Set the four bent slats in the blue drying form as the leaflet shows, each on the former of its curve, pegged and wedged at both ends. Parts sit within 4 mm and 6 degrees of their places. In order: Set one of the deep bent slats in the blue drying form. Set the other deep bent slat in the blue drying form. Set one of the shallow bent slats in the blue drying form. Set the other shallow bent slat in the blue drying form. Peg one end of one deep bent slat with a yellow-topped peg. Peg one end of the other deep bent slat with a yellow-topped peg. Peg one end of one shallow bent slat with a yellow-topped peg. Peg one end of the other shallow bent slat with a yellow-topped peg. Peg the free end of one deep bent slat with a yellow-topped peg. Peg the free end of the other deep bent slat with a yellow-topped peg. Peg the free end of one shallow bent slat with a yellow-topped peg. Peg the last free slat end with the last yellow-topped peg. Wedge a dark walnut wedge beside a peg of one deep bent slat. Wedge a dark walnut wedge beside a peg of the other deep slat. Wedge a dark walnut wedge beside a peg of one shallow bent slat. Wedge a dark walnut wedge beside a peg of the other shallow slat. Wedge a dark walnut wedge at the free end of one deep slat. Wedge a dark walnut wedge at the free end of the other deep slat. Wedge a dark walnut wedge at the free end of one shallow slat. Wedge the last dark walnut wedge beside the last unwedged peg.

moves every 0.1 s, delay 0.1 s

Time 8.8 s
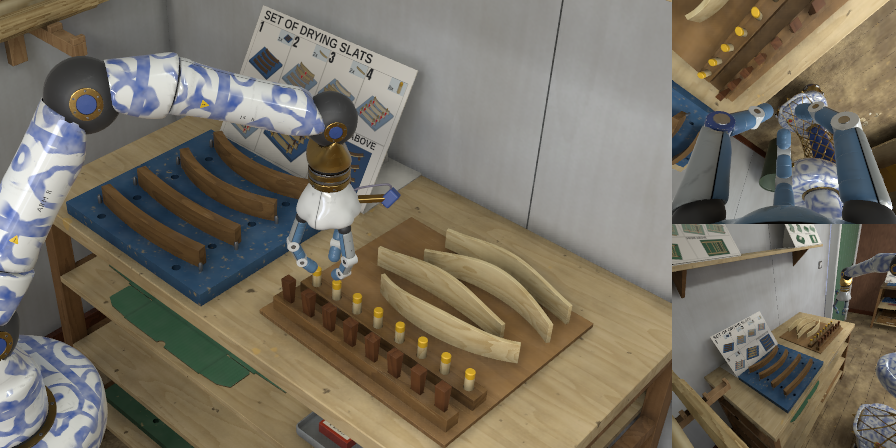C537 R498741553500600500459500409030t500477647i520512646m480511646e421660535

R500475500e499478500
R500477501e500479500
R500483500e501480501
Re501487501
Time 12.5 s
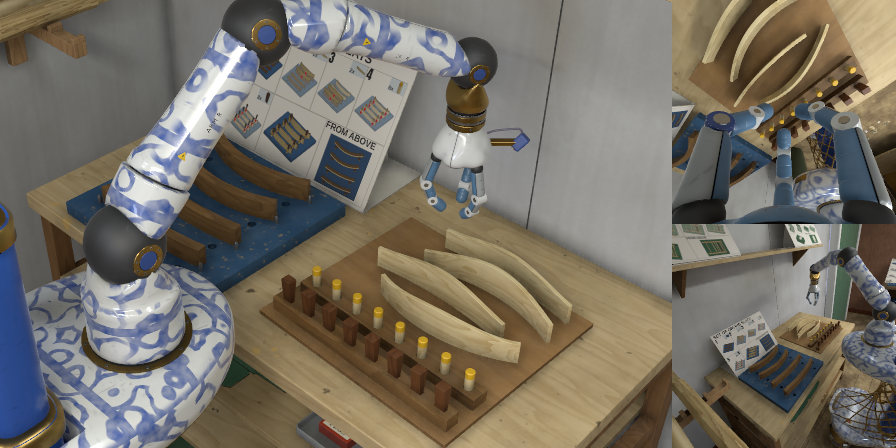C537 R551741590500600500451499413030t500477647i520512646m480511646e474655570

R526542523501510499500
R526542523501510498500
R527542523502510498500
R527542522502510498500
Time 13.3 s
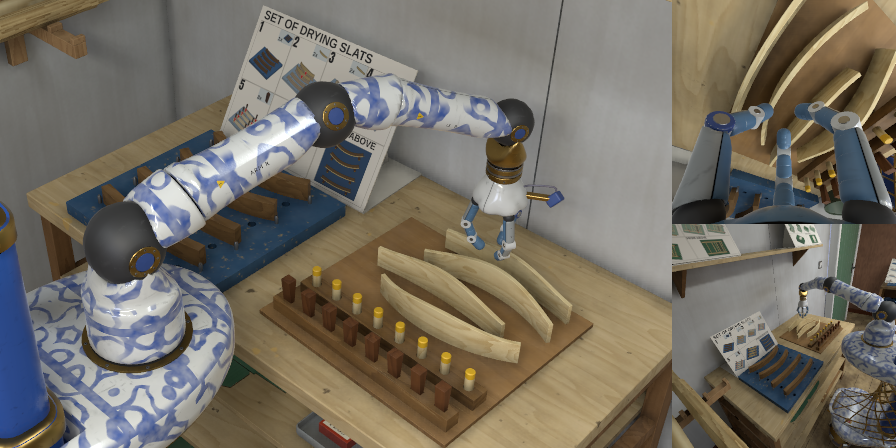C537 R572776607501600501430502428030t500477647i520512646m480511646e496693579

R503511502
hold
hold
hold
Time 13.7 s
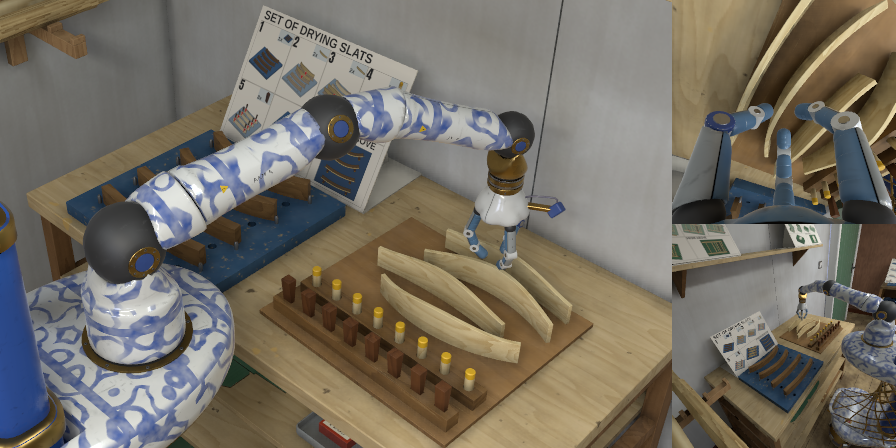C537 R573780608503600502429503429030t500477647i520512646m480511646e497698579

hold
R501503499
R501508497
R502515496
R502519496500501500500
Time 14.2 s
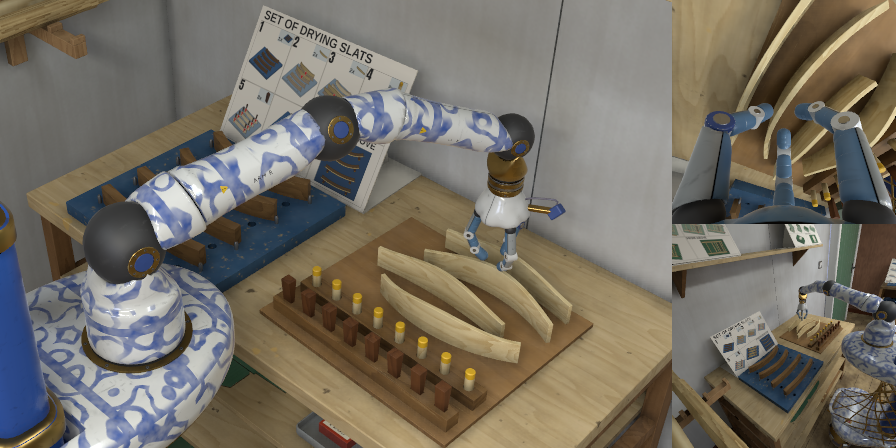C537 R573782608503600502429504429030t500477647i520512646m480511646e498698579

R501518497
R500513499
R500507500
hold
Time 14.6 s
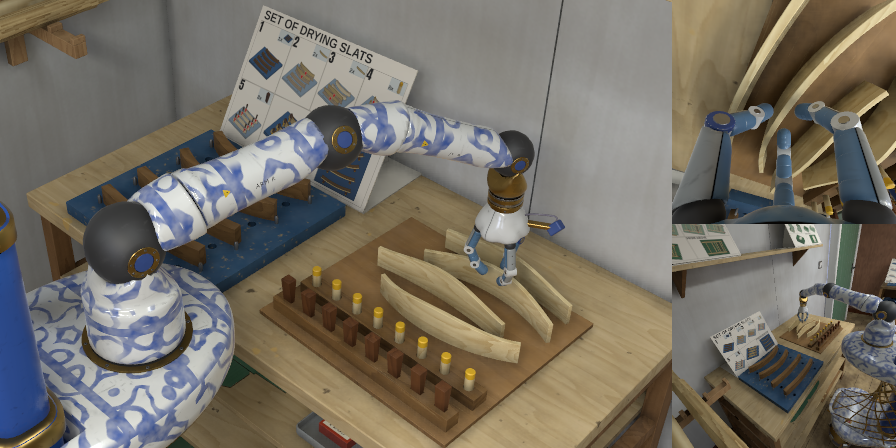C537 R574789607503600502429503430030t500477647i520512646m480511646e499703579

hold
Rt500503500i498499500m502499500
Rt500505500i497498500m504498500
Rt500505500i497498500
Rt500505500i496498500m504498500
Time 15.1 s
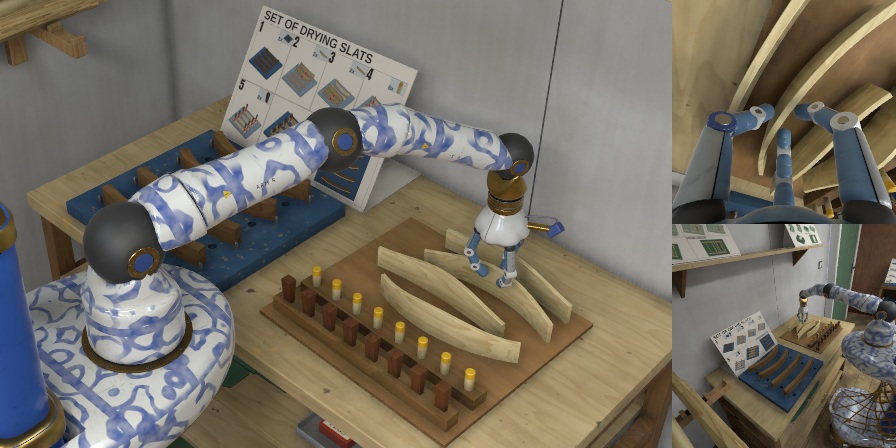C537 R574789607503600502429504430026t500480647i519511646m482510646e499703579

Rt500505500i496498500m504498500
Rt500505500i496498500m504498500
Rt500505500i496498500m504498500
Rt500500499i496498500m504497500
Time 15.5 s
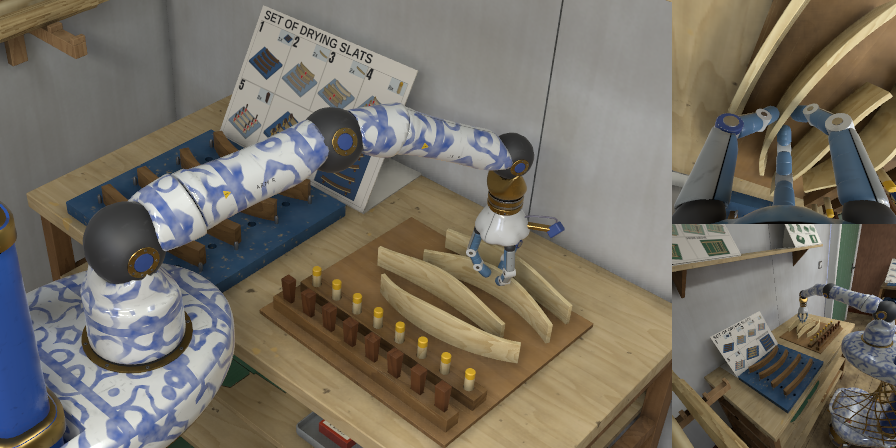C537 R574789607503600502429504430016t500485647i514509646m486508646e499703579

Rt500499499i496497500m504497500
Ri496497500m505496500
Ri496496500m505496500
Ri495496500m505496500
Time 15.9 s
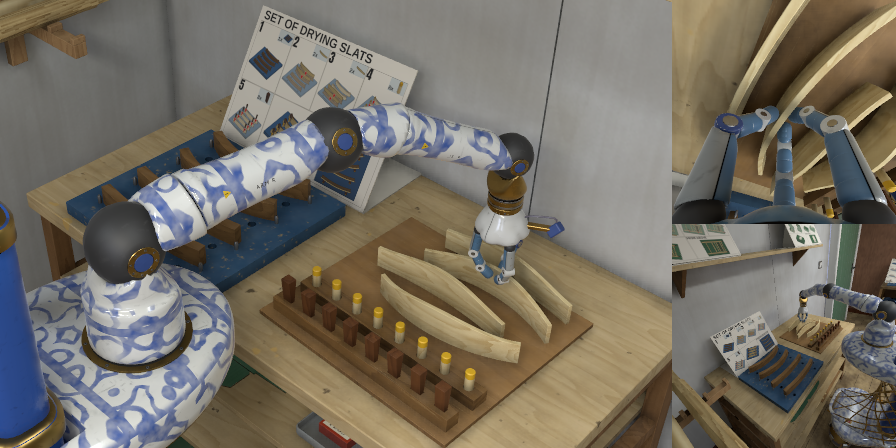C537 R574789607503600502429504430011t500484647i511507647m490507647e499703579

Rt500501500i495496499m506496499
Ri498498499m503498499
Rt500505498i495496496m506496496
Rt500509496i491494494m509494493
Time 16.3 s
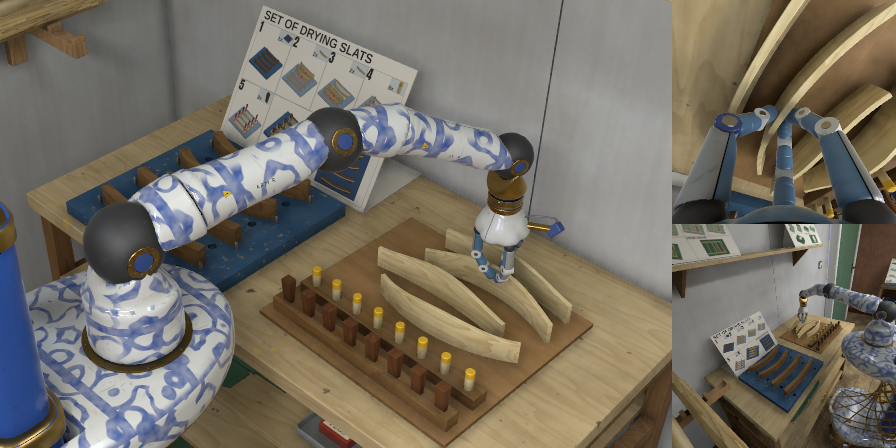C537 R574789607503600502429504430006t500483647i507505647m494504648e499703579

Rt500510495i489493492m511493491
Rm511493492
Rt500510496m511493493
hold
hold
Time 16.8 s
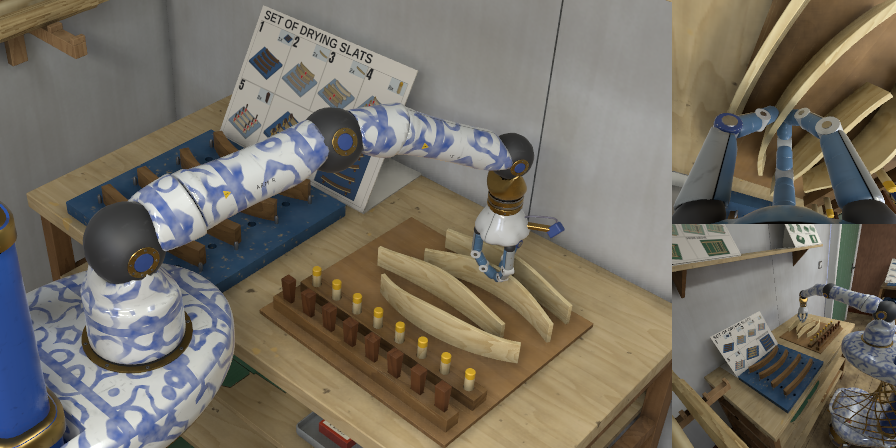C537 R574789607503600502429504430004t500484646i506504646m495504646e499703579

R500491500
R500481500
R499466500
R497455500500499500500
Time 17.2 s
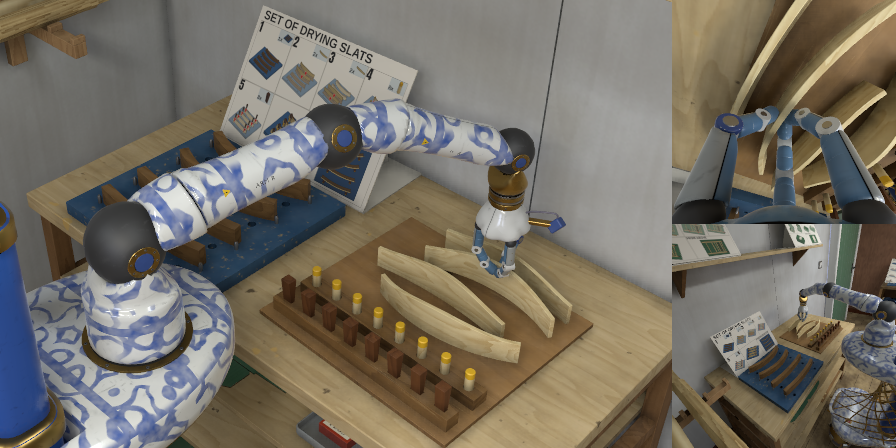C537 R574786607503600502429504430004t500484647i506504646m495504646e499701579

R489454504500494500500
R477463508499489501500
R467479513499485501500
R461493515499483500500
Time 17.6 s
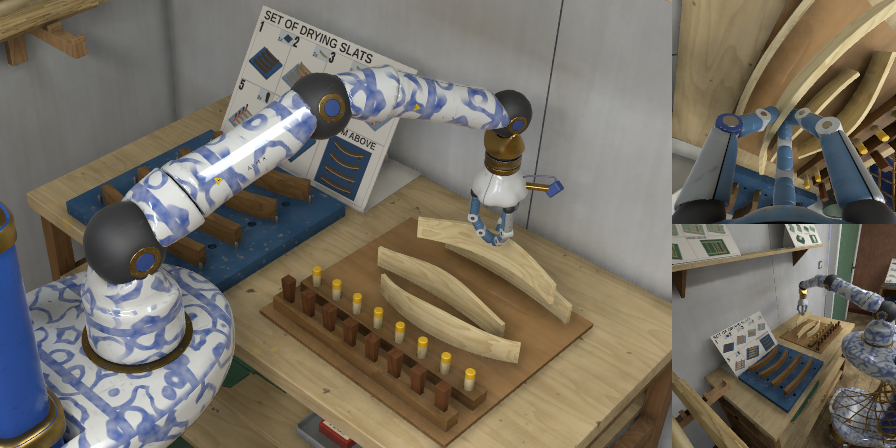C537 R569768609503600503435504425004t500485647i506504646m495504646e493687580

R458499516499482500500
R457499516499481501500
R458499516500481501500
R459500515500481501500
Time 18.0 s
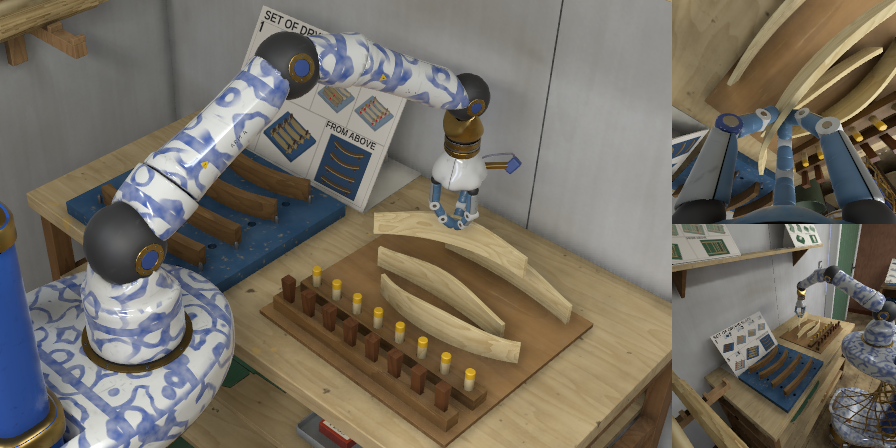C537 R554767614502600502453503412004t500485647i506504646m495504646e482674584

R460500516499481500500
R462499516499481500500
R464499516499481500500
R465499515500481501500
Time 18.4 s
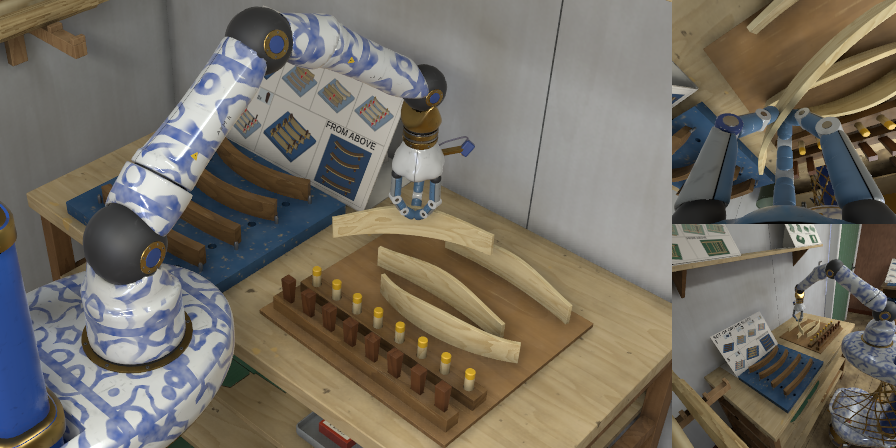C537 R535767622501600502483502402004t500485647i506504646m495504646e472666586

R465499515500481501500
R465499516499482500500
R465499516499482500500
R466500516499481500500
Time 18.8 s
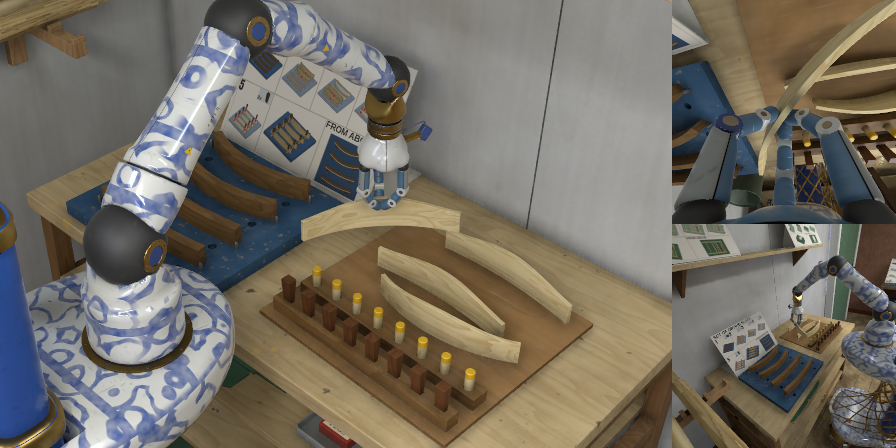C537 R521767629500600502510502401004t500485647i506504646m495504646e465661587

R469499515500481500500
R469499516500482500500
R471499516500482500500
R472500516500481500500
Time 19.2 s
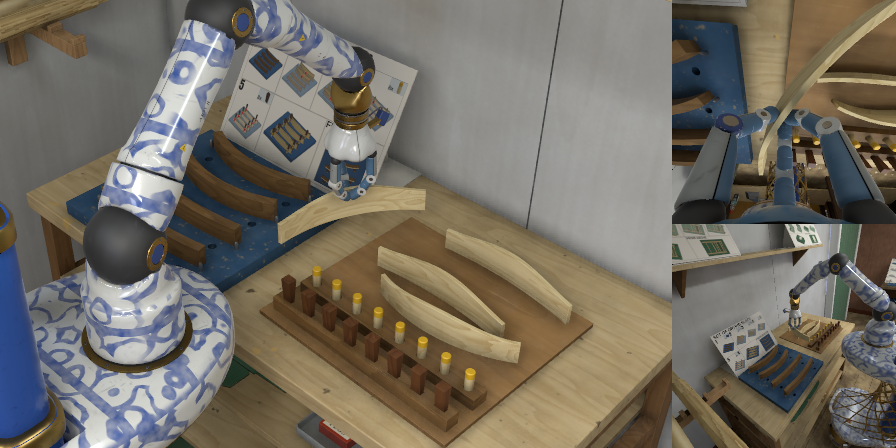C537 R509767635500600501534501406004t500485647i506504646m495504646e459659588

R472500515500481500500
R472499515500482500500
R473499516500482500500
R475499516499481500500
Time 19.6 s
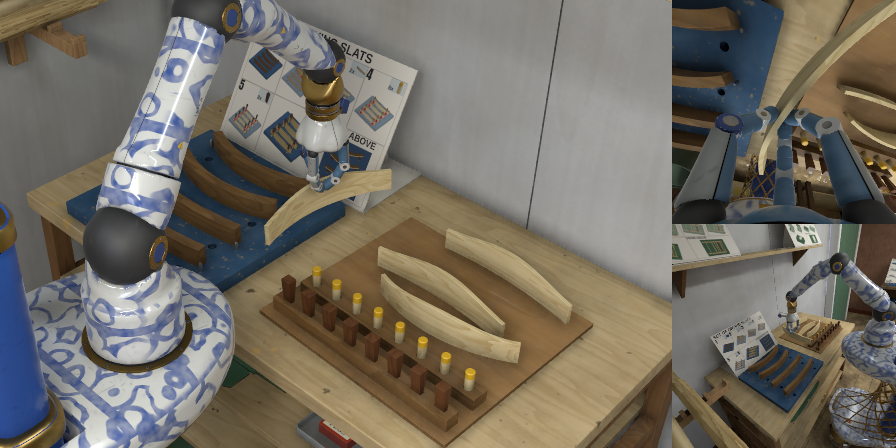C537 R495767642500600501561500421004t500485647i506504646m495504646e454658589

R476500516500481500500
R476500516500482500500
R477499516500482501500
R478499516500481501500
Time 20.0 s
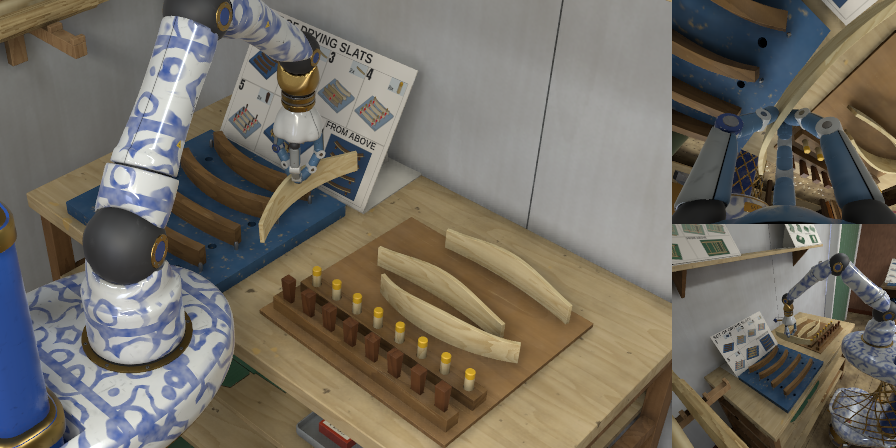C537 R485767649500600500580500440004t500485647i506504646m495504646e451659591

R480499515501481500500
R480499516501481500500
R480500516501481500500
R481500516500482500500
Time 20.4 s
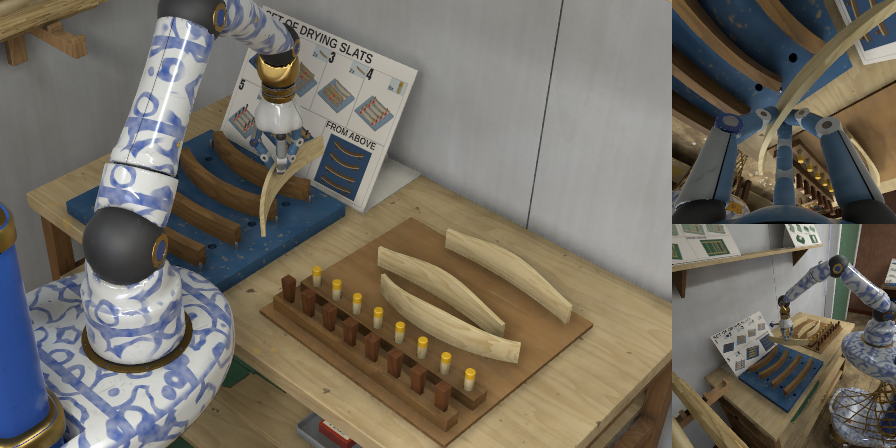C537 R477767655500600500592500462004t500485647i506504646m495504646e449660593

R483499516500482500500
R484499516500481500500
R485500516501481500500
R485499516501482500500
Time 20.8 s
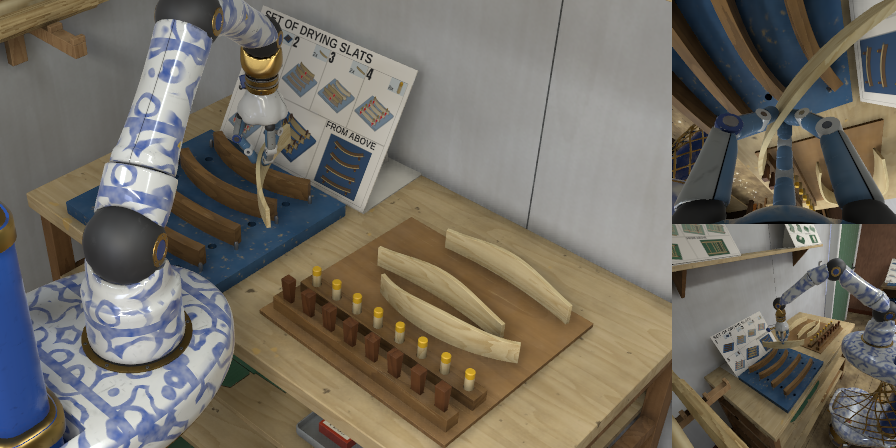C537 R469767663500600500600500492004t500485647i506504646m495504646e448663596

R487499516500482500500
R487499517500481500500
R488500516501481500500
R489500516501482500500
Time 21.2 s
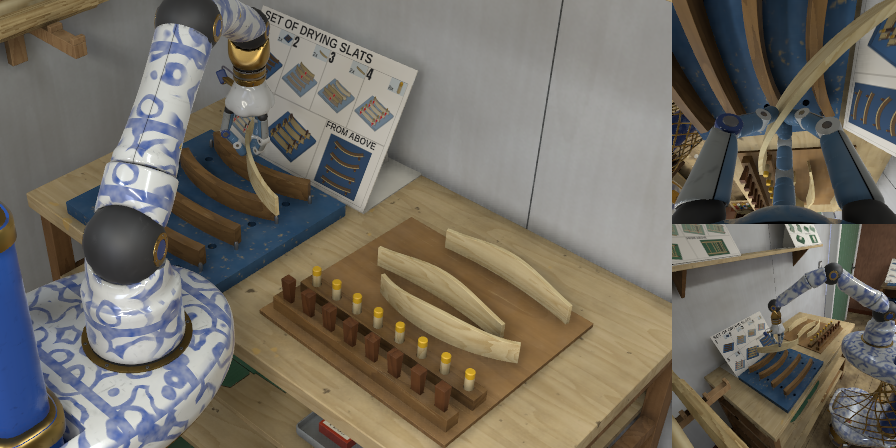C537 R464767670500600500599500516004t500485647i506504646m495504646e447668600

R491500516500482500500
R491499517500481500500
R492499516501481500500
R492500516501482500500
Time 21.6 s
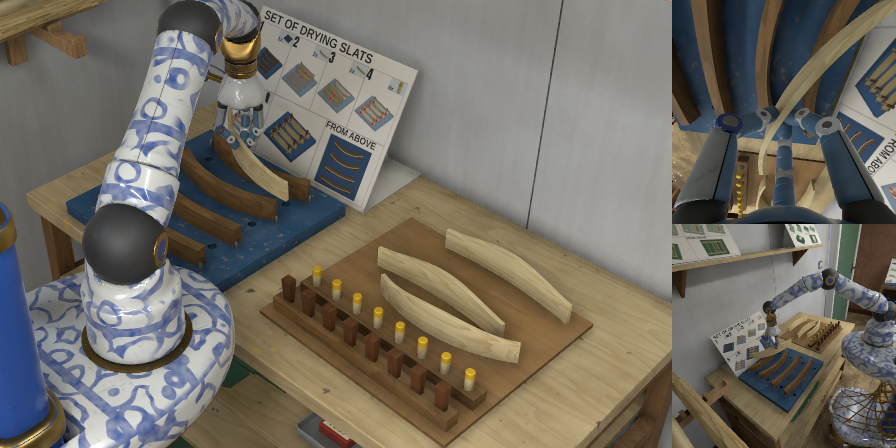C537 R459767678500600499589500546004t500485647i506504646m495504646e447673604

R493502516500482500500
R493504516500482500500
R495509511501487500500
R497512506501493500500
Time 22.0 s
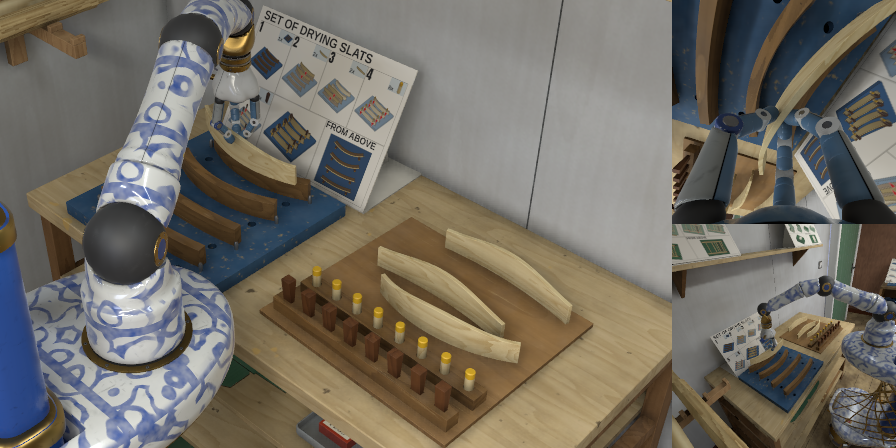C537 R455768685500600499574501568004t500485647i506504646m495504646e446681608

R499509503500497500500
hold
hold
hold
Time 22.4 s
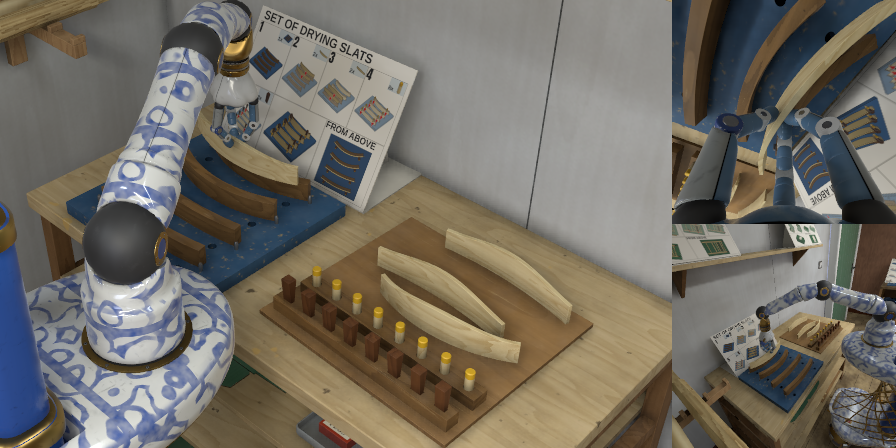C537 R455771686500600499569501573004t500485647i506504646m495504646e446685610

hold
R503505501t500508496i491494495m509493494
R505511503499500501500t500507497i493495496m508494495
R508518506497501501500t500506498i494496497m506495497
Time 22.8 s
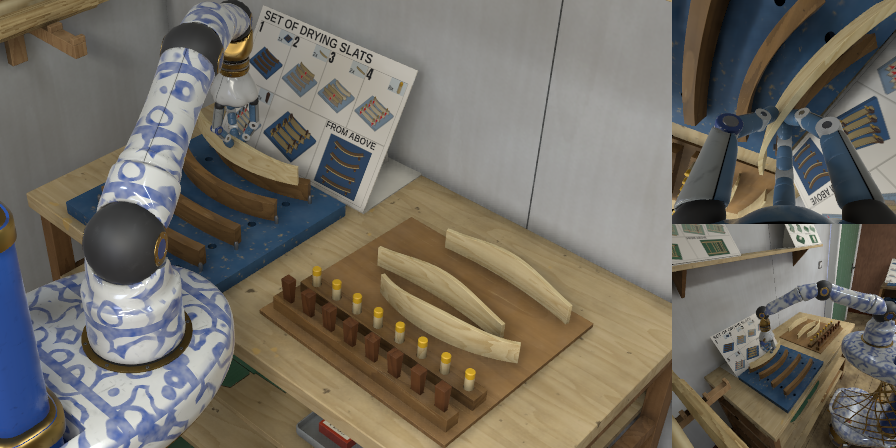C537 R455772687500600499569501573004t500484647i506504646m495504646e446685610

R509522507496501501500t500505498i495497497m505496497
R508523506t500504498
R506520504499501500500i496497498m504496497
R504514502t500504498
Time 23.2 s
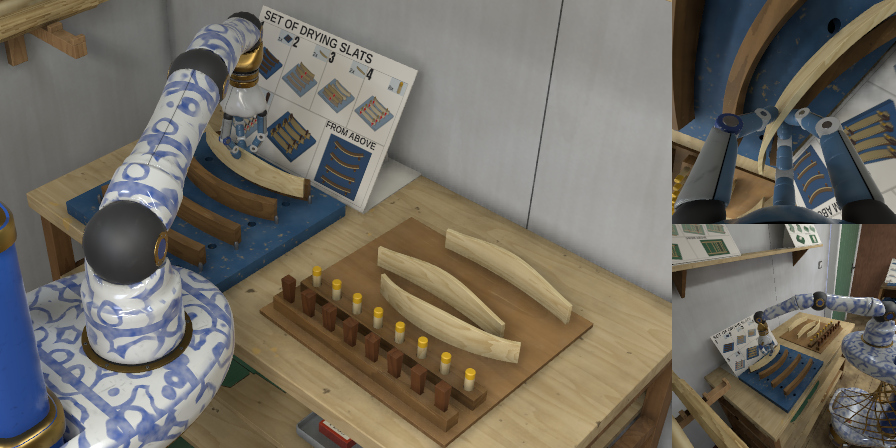C537 R458781689498600495569505572005t500484647i507505646m494504647e447700614

R501510501i497498498m503497498
R500505501t500502499i500499499m500499499
Rt500500499i505502499m494502499
Rt500498500i509505500m490505500
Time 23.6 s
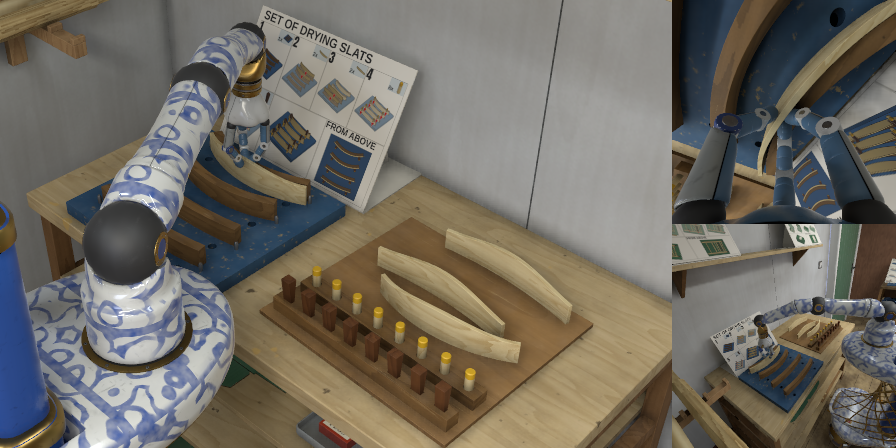C537 R459785690498600495570505571006t500484647i507505646m494504647e447705615

Rt500498500i509505501m489505501
Rt500498500m492504501
Rm497502500
Ri501500500m499500500
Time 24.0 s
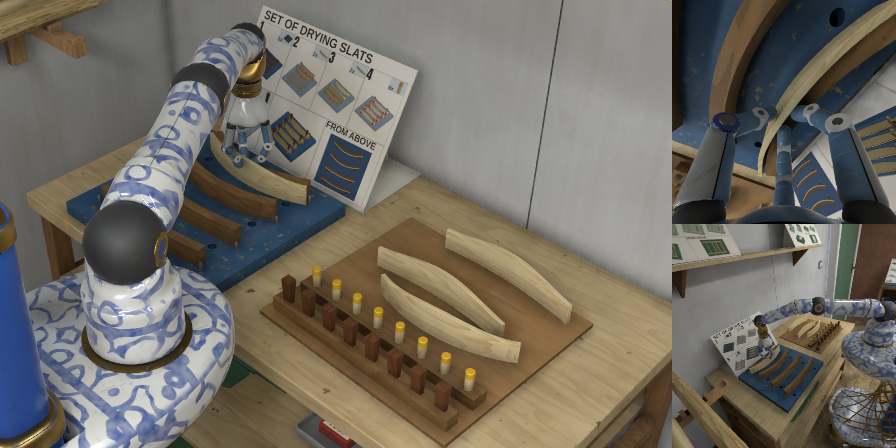C537 R459785690498600495570505572021t500481647i516509647m484509647e447705615

hold
hold
R500499500501500499500
R500499499503499499500
R500498499504499499500
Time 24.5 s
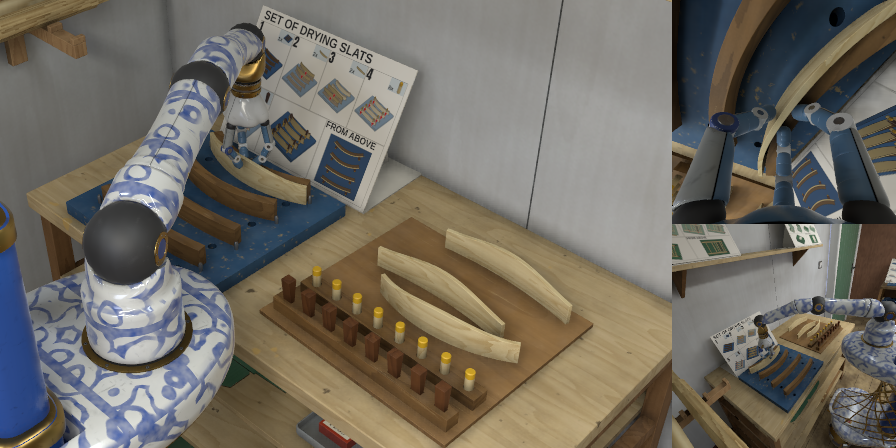C537 R459785690499600496570504572022t500481647i516509647m483510647e447704615

R500498498504500499500
hold
hold
hold
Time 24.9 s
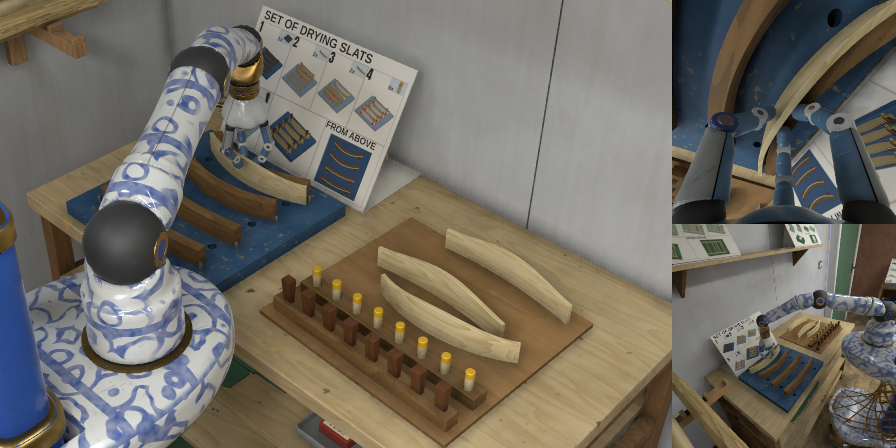C537 R459785689500600500569500572022t500481647i516509647m483509647e448696613

Rt500505500i495497500m505497500
R500500500
Rt500505500m505497500
Rt500501500i495497500m505497500
Ri495497500m506497500
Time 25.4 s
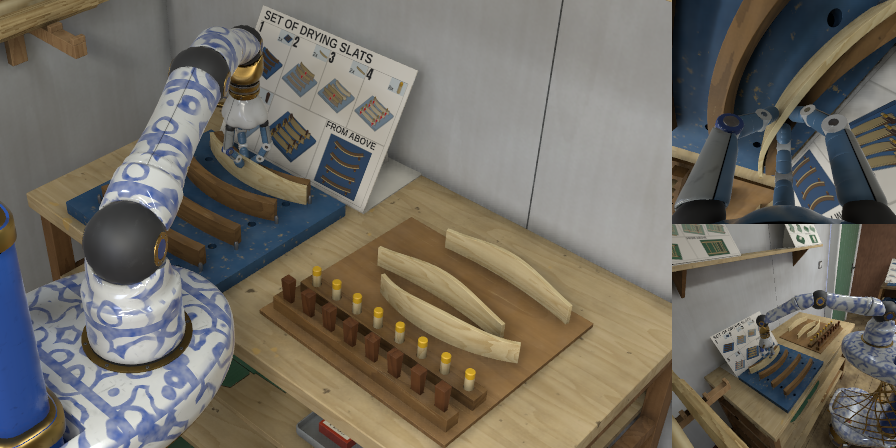C537 R459785689500600500569500572013t500485647i512507647m487507647e448697613

Ri495497499m506497499
Rt500500499i494496499m506496499
Ri494496499m506496499
Rt500504498i496497497m504497497
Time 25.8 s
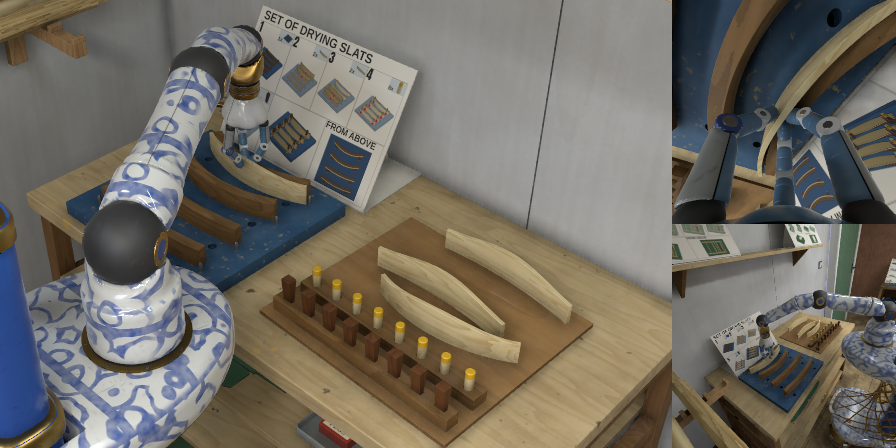C537 R459785689500600500569500572008t500484647i508505647m492506647e448697613

Rt500508497i493495495m507495495
Rt500512496i490494492m511493492
hold
R500498500t500510496
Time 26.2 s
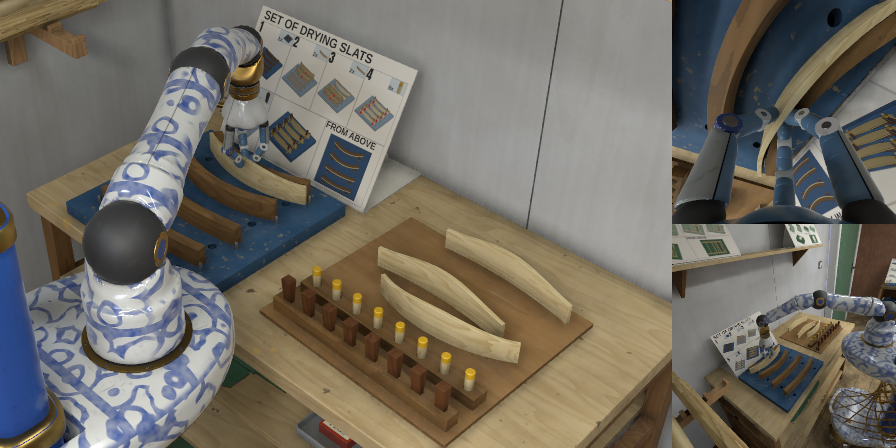C537 R459785689500600500569500572004t500485647i506505646m494505647e448697613

R500496500
R500496500
hold
hold
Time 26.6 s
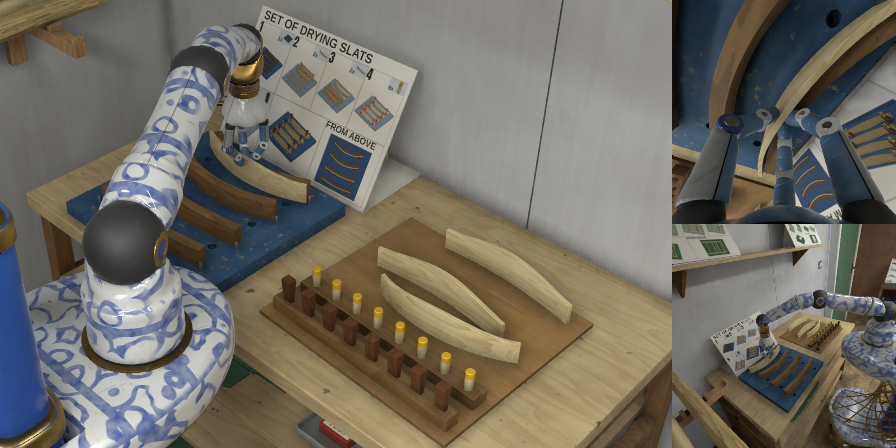C537 R459784689500600500569500572004t500485647i506505646m494505647e448696613

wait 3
R499499500499499501500t500507496i493495495m508494494
R499500501498499501500t500506497i494495497m506495496
R499503501498499501500t500505498i496496498m505496497
R499504500t500505498m504496497
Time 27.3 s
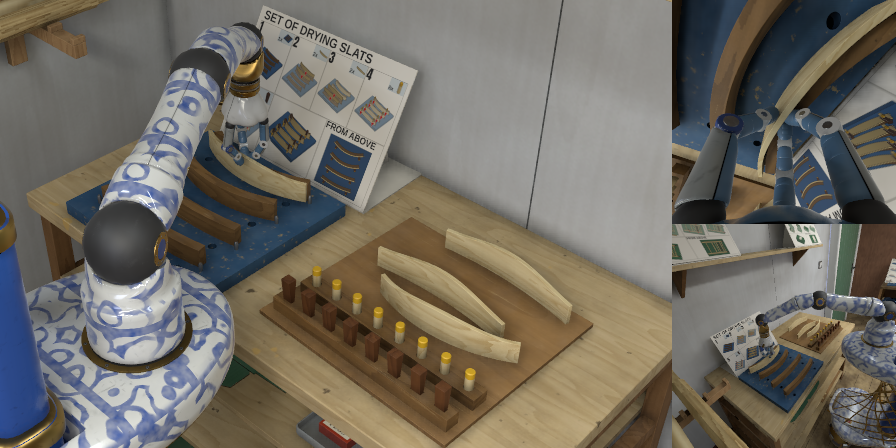C537 R459784690499600499569501573005t500485647i506505646m494505646e448698613

Rt500503498i499498498m501498498
R500501500t500499499i505502499m495502499
Rt500497500i509504500m490504500
Rt500497500i510504501m490504501
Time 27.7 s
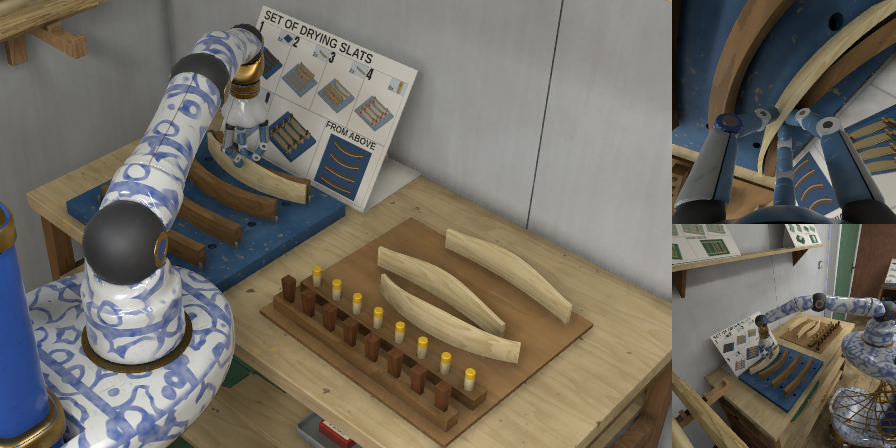C537 R458785690499600498568502573007t500484647i507505646m493506646e447700614

Ri508503501m492503501
Ri503502500m497502500
Ri501501500
hold
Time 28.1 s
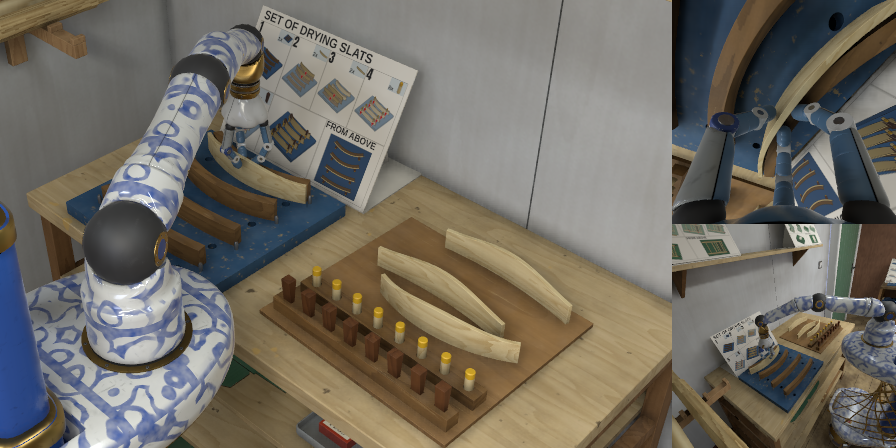C537 R458785690499600498568502573022t500481647i517510646m483510646e447700614

hold
R500493499
R500485499
R502476497
R506472493t500497500i503502500m497501500
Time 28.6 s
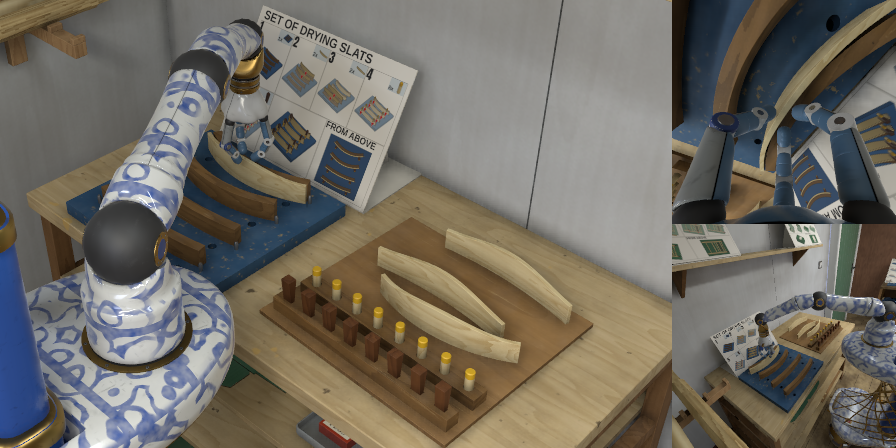C537 R458781689499600498568502573022t500481647i517510646m483510646e447698613

R517478479t500496500m497502500
R528489465500499500500
R534496458e525459474
R535499458500499500500
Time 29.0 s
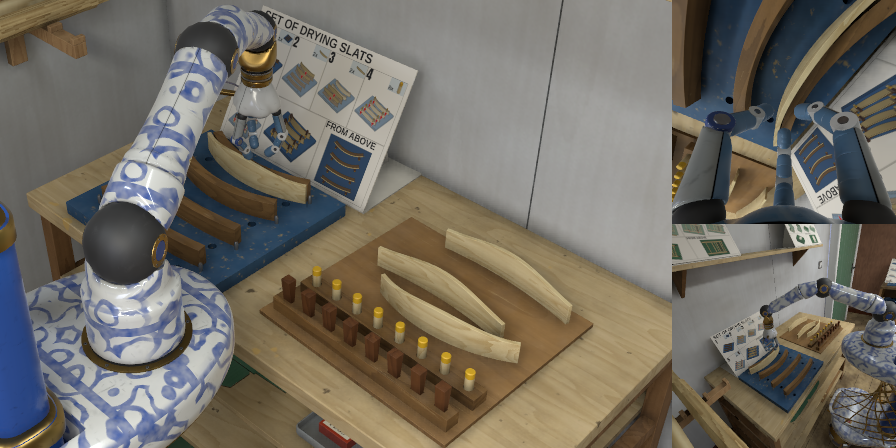C537 R467774679499600498568502573029t500477647i519511646m481511646e452683607

R535499459500499499500
R535499458500499499500
R535499458
R535500458500499500500
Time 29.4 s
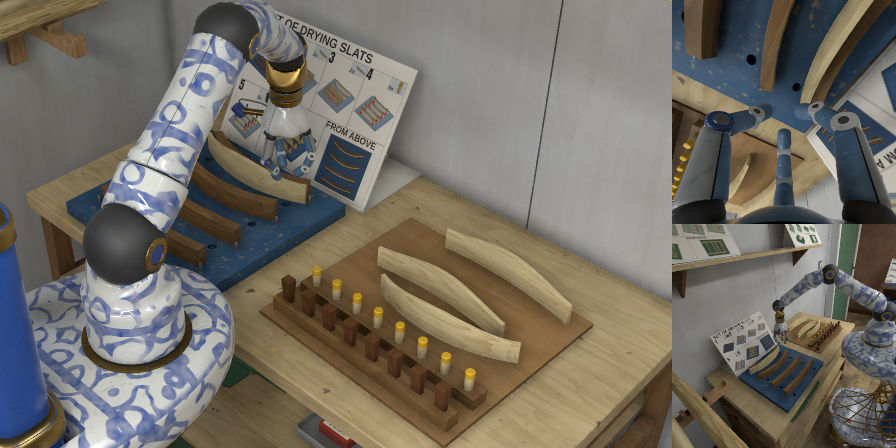C537 R482774661500600499567501574030t500477647i520511646m481512646e461670596

R535500458
R535500458500499499500
R535500458500499499500
R535499458
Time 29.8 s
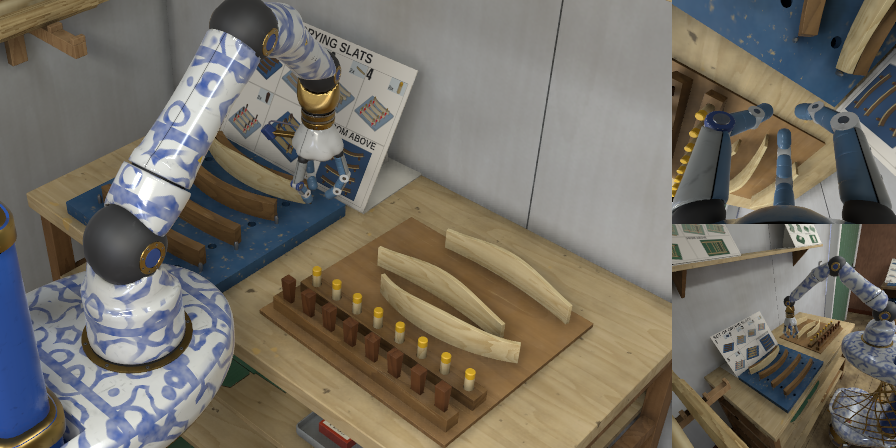C537 R496774643500600500566500575030t500477647i520512646m481512646e468663586

R535499459500499500500
R536500459
R536500458500499500500
R535500458
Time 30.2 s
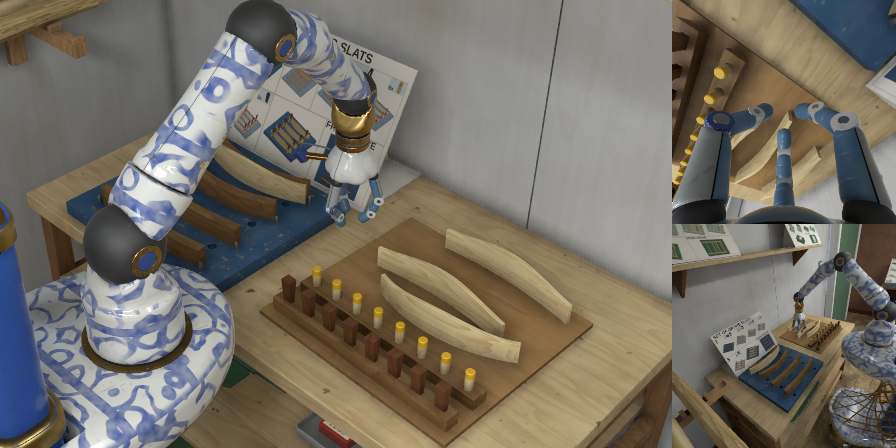C537 R509774627500600501565500576030t500477647i520512646m481512646e474659576

R535499458499499499500
R535500458499499499500
R535500458
R536500458500499500500
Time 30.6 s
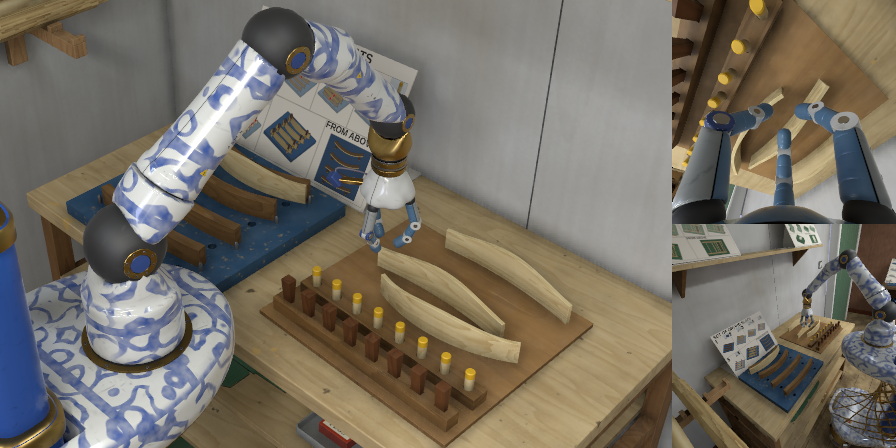C537 R524774609500600500564500577030t500477647i520512646m481512646e480658566

R536500458
R535501458
R532506461500499499500
R528513466
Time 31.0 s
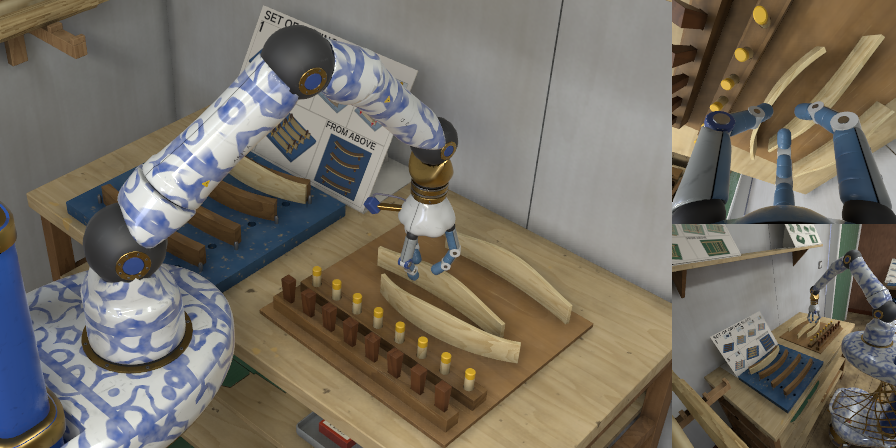C537 R540774589500600500563500577030t500477647i520512646m481512646e487659556

R519517478
R508517491
R502510498
hold
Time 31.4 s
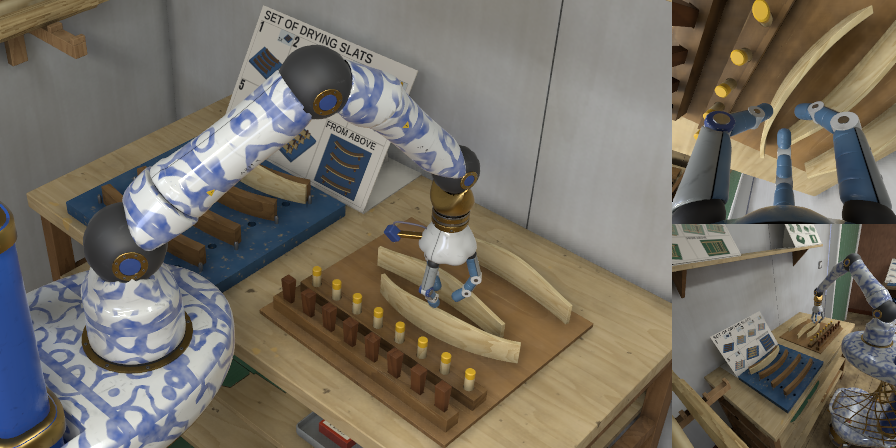C537 R546781581500600500563500578030t500477647i520512646m481512646e493664552

hold
hold
hold
R500504500
R499509499
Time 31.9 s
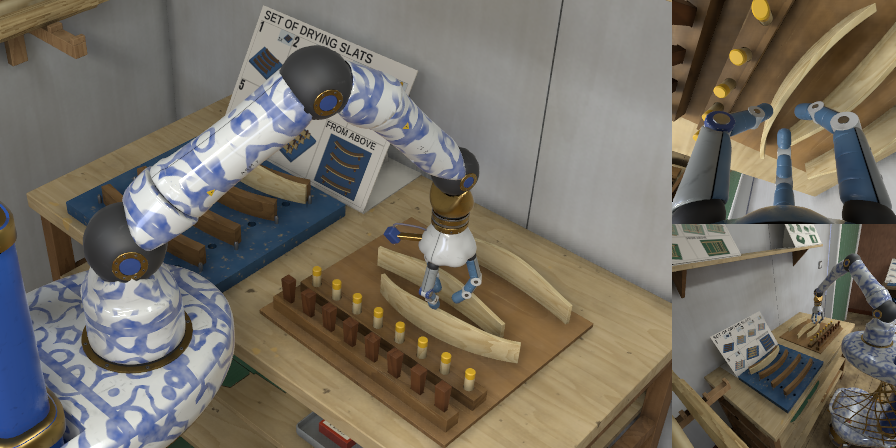C537 R546781581501600500563499578030t500477647i520512646m481512646e493664552

R499515499
R499517499
R499515499
R500511499
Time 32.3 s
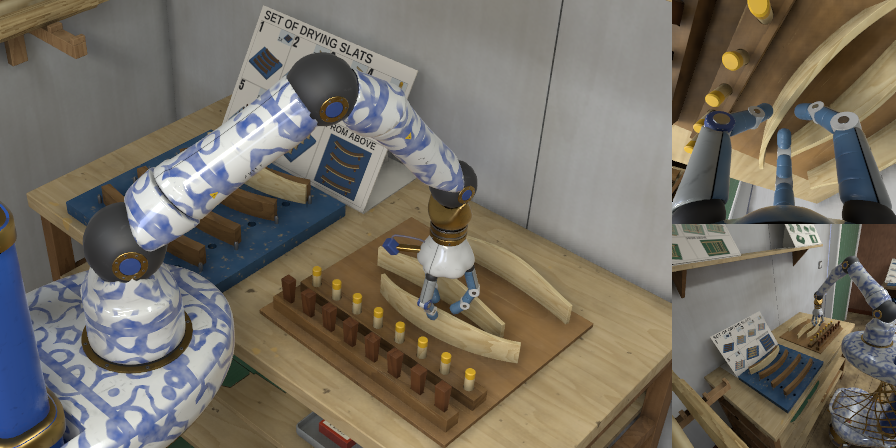C537 R546787581500600500563500578030t500477647i520512646m481512646e495667553

R500506500
hold
hold
Rt500503500i498499500m502499500
Rt500505500i496498500m503498500
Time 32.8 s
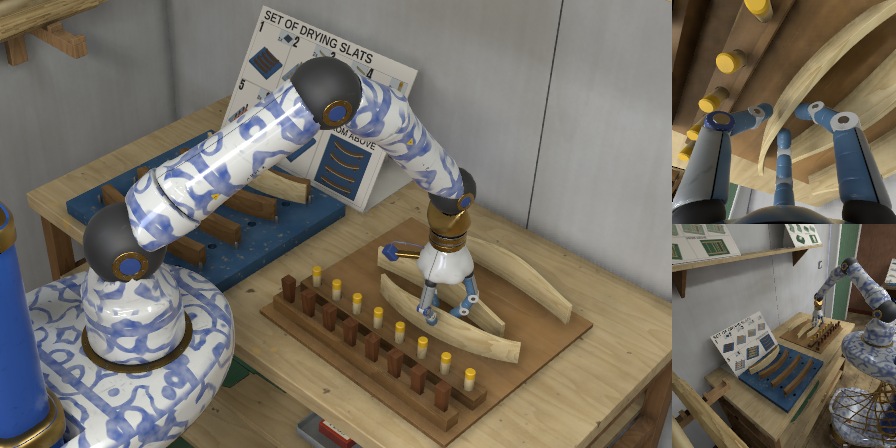C537 R546790580500600500563500578030t500477647i520512646m481512646e496669553

Rt500505500m503498500
Rt500505500i496497500m504497500
Rt500505500i496497500
Rt500505500i496497500m504498500
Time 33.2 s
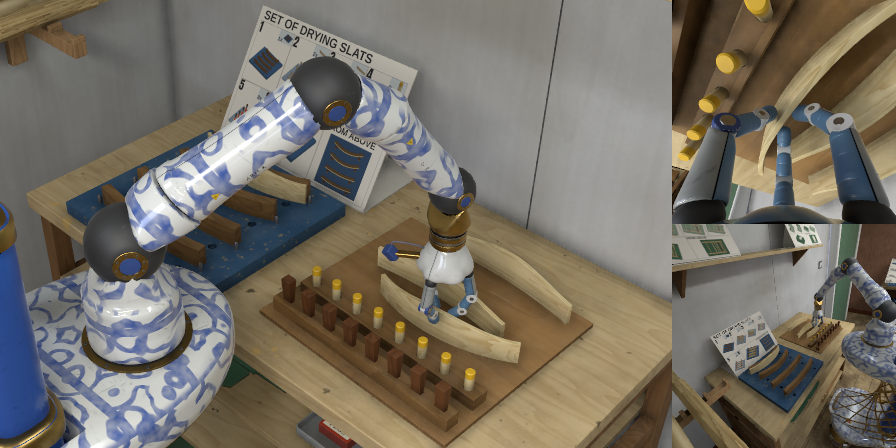C537 R546790581500600500563500578019t500483647i515509647m484509646e496669553

Rt500505500i496498500m504498500
Rt500500499i495497500m504498500
Rt500499500i495497500m504497500
Ri495496500m504497500
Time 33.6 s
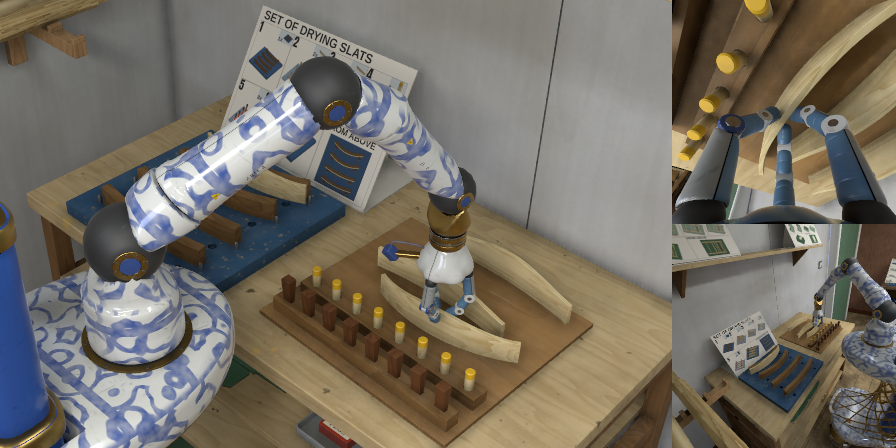C537 R546790581500600500563500578013t500485647i511507647m488508647e496669553

Ri494496499m504497500
Rt500501499i494496499m505497499
Rm505496499
Rm505496499
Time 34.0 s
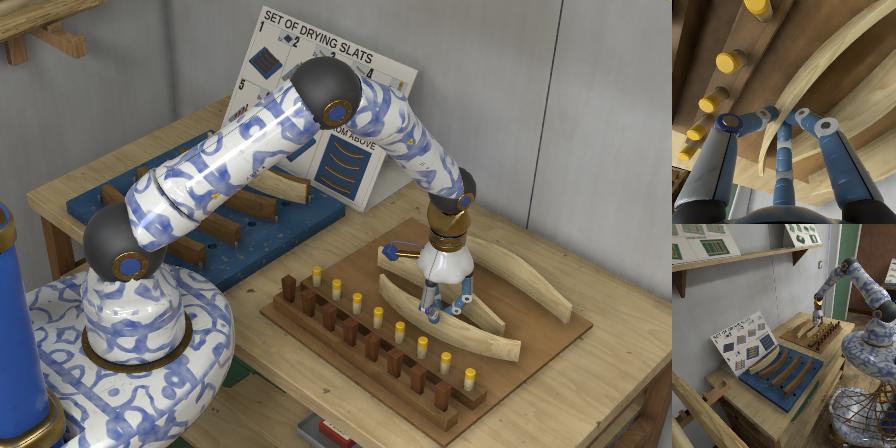C537 R546790581500600500563500578007t500483647i507505648m492505647e496669553

Rt500506498i495496496m504497497
Rt500509496i491494493m508495494
Rt500512495i488492491m511493492
hold
